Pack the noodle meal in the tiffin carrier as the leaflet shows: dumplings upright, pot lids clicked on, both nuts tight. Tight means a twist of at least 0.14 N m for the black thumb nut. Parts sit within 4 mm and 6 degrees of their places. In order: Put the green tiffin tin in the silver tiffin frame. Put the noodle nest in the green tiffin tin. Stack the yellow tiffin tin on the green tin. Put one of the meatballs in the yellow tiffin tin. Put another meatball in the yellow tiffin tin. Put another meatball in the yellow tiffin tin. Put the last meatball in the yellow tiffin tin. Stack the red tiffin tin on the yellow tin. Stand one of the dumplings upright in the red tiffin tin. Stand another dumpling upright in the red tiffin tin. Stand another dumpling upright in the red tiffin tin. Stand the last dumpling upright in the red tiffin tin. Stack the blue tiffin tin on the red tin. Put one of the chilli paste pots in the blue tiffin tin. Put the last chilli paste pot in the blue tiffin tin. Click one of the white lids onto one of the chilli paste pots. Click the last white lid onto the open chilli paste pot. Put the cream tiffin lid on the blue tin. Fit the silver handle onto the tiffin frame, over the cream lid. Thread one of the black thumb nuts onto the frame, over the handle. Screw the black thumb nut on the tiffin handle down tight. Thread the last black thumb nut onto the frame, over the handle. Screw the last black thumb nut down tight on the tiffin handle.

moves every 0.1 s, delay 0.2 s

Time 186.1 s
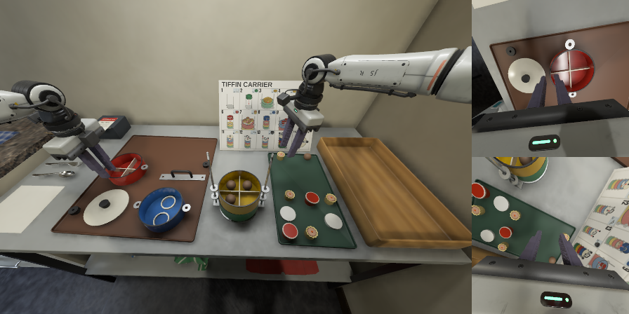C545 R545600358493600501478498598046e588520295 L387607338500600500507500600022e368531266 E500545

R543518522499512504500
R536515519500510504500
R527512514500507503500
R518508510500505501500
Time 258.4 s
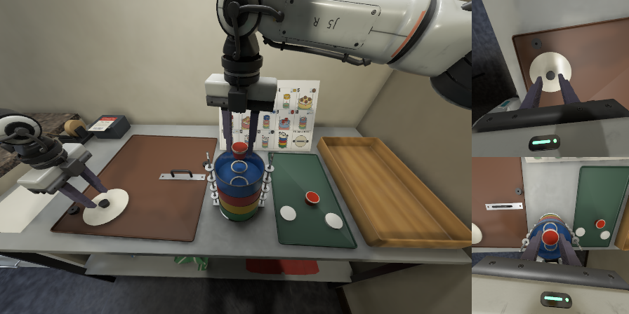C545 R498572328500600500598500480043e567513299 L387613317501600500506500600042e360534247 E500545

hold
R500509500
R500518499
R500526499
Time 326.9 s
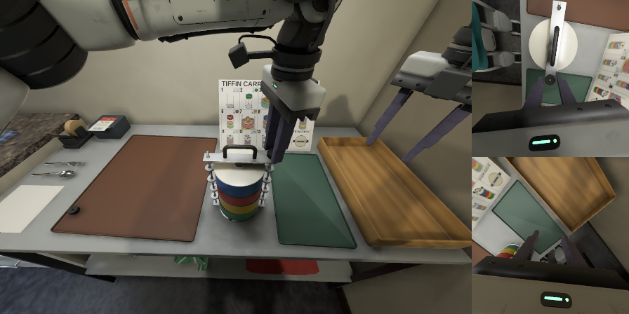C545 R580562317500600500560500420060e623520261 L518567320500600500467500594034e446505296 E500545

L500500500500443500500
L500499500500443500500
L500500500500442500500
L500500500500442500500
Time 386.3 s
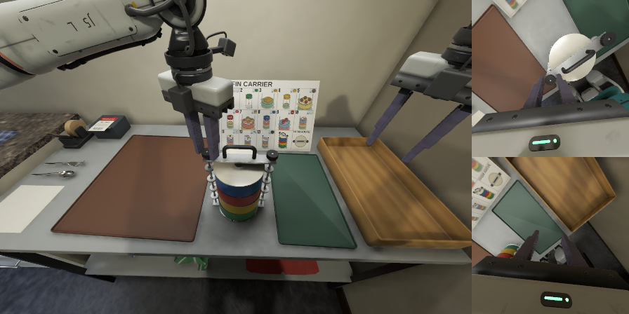C545 R581562317500600500560500420060e623520261 L478569321501600500585500448033e409517297 E500545

hold
L500500500500502500494
L500500500500513500500
L500500500500525500500
L500500500500520500500
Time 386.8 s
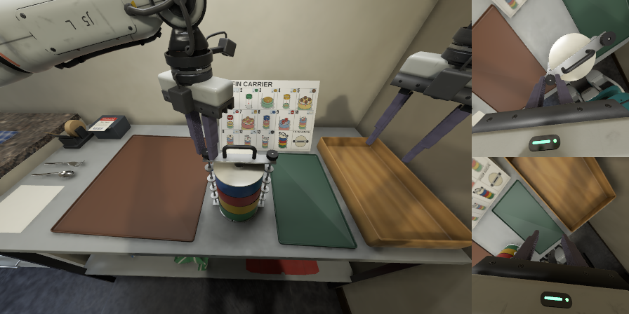C545 R581562317500600500560500420060e623520261 L478568321500600500585500447026e409516296 E500545

L499500499500508501500
L499500499500503501500
hold
hold
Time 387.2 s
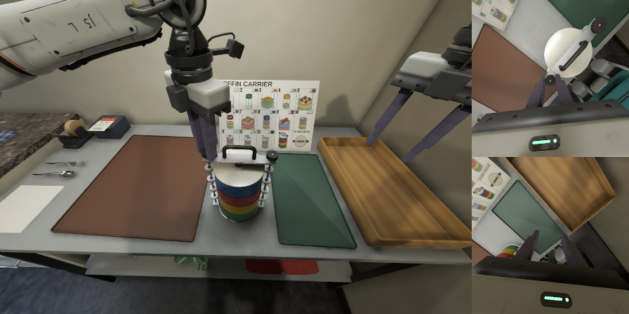C545 R581562317500600500560500420060e623520261 L478568321500600500570500428026e409518297 E500545

L499500499500511500500
L499500499500519500500
L499500500500514500500
hold
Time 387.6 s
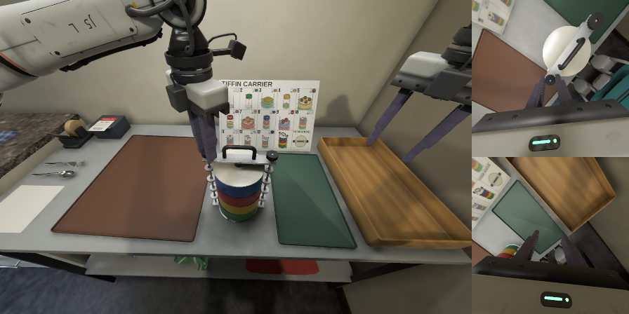C545 R581562317500600500560500420060e623520261 L478568321500600500562500421027e409518297 E500545

hold
hold
hold
L500500500500501500510
L500500500500501500507
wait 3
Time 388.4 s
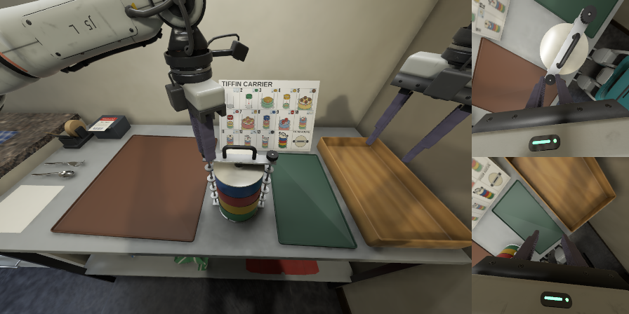C545 R581562317500600500560500420060e623520261 L478568321500600500555500417027e409519297 E500545

hold
L500495500
L500487500
L501479500
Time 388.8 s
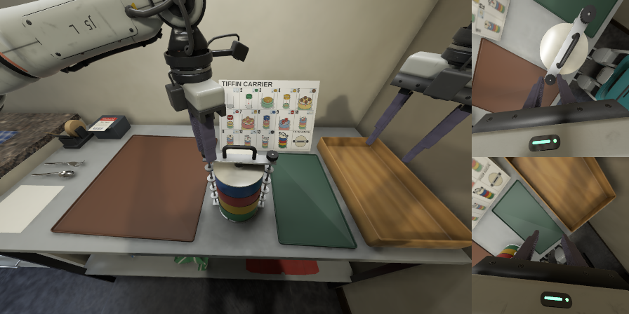C545 R581562317500600500560500420060e623520261 L478568321500600500555500416034e409519297 E500545

L501474500
L500478500
L500489500
hold
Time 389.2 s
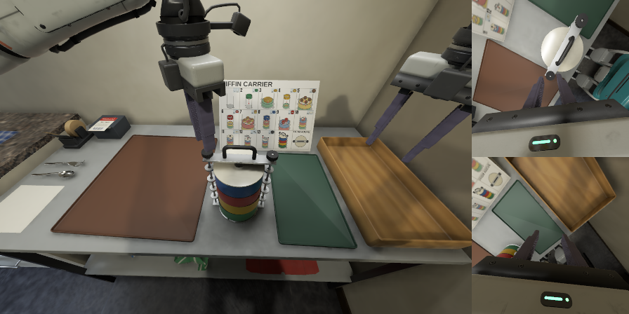C545 R581562317500600500560500420060e623520261 L478559321501600500555500416034e411515297 E500545

hold
L489500500500496500526
L476500500500491500500
L463499501500487500500e470495485
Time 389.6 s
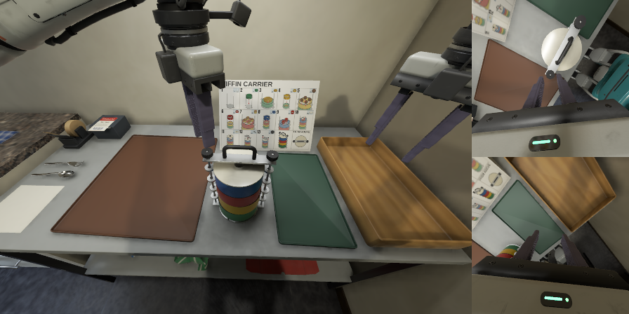C545 R581562317500600500560500420060e623520261 L478557321500600500555500417034e411514296 E500545

L456499501500485500500e465489478
L454498500500484500500
L454498500499484500500
L462499501499487501500
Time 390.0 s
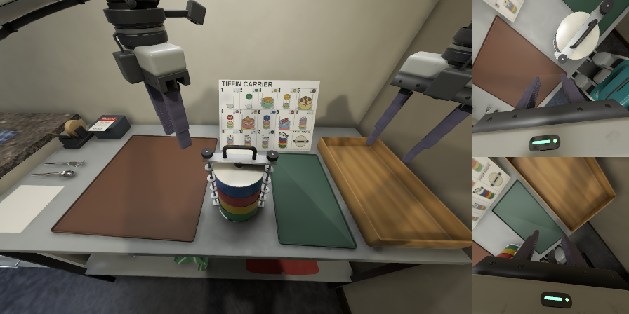C545 R581562317500600500560500420060e623520261 L461557321500600501571500430060e399512290 E500545

L471499500500490501500
L481499500500493501500
L488499500500495500500
L493500501
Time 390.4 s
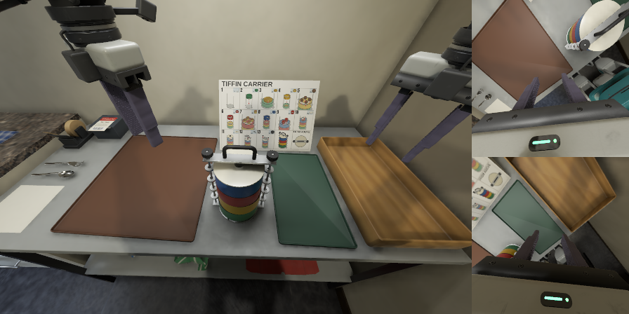C545 R581562317500600500560500420060e623520261 L445556321500600500583500445060e387514283 E500545

hold
hold
L500500500
hold
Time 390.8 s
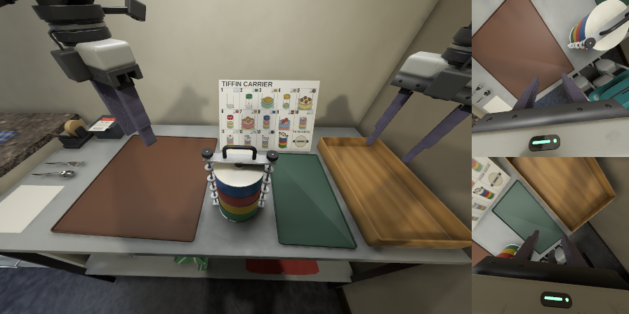C545 R581562317500600500560500420060e623520261 L443556322501600500585500447060e385515281 E500545

hold
hold
hold
hold
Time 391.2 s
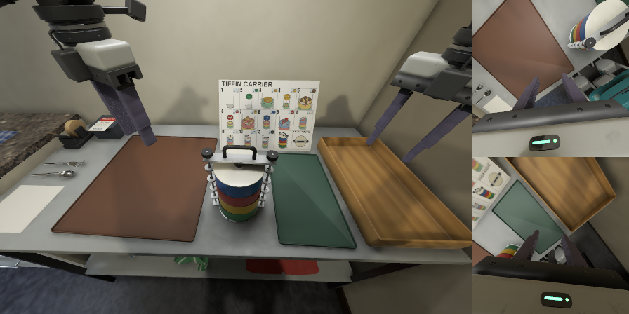C545 R581562317500600500560500420060e623520261 L443556322500600500585500447060e385515281 E500545

hold
hold
hold
hold
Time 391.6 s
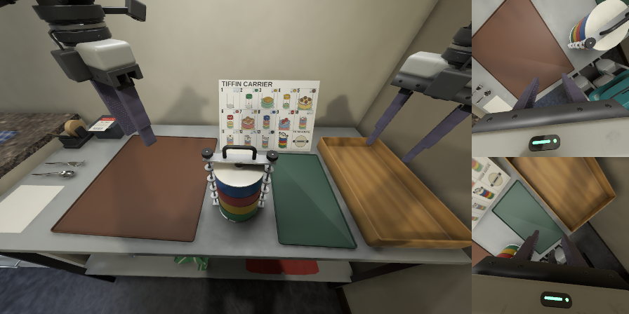C545 R581562317500600500560500420060e623520261 L443556322500600500585500447060e385515281 E500545

done
